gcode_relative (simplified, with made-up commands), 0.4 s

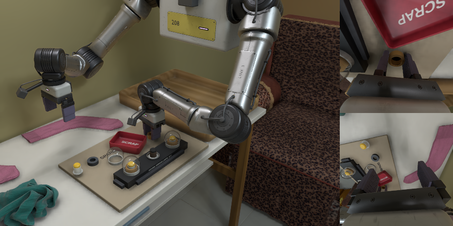R 525 -184 182, 0 0 -100, 0 -100 0, 94. L 256 -33 34, 0 0 -100, -16 -99 0, 35. Base. Camera 990 679 683, -67 -57 -48, -65 76 1

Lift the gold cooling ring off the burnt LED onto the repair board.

T2 G91 G1 X-0.1 Y-0.3 Z-2.1 A0.0 B0.0 C0.0 S48.4
